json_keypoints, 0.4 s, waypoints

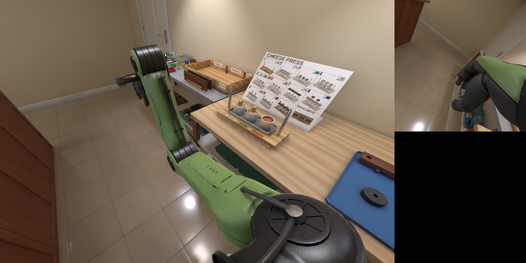R 645 -205 1068, 19 -6 -98, 98 -7 20, 34, tips 15 23 124, 23 71 125, 6 71 125, -10 40 66. Base. Head -38 41. Camera 115 -52 1352, 59 -46 -66, -61 -79 0
{"arm": {"points": [622.0, -197.5, 1185.4, 618.9, -202.7, 1062.6, 671.2, -206.7, 1073.2], "thumb": [14.7, 22.8, 124.2], "index": [23.4, 71.4, 125.5], "middle": [5.7, 71.1, 125.1], "ring": [-9.8, 39.9, 66.1]}, "base": [0.0, 0.0, 0.000], "head": [-0.661, 0.721]}

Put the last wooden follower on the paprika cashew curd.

{"arm": {"points": [623.4, -197.9, 1184.6, 620.0, -202.9, 1061.8, 672.8, -206.8, 1072.3], "thumb": [14.8, 22.0, 124.2], "index": [23.4, 71.5, 125.5], "middle": [5.7, 71.2, 125.1], "ring": [-9.8, 39.8, 66.1]}, "base": [-64.2, 0.0, 0.000], "head": [-0.658, 0.722]}
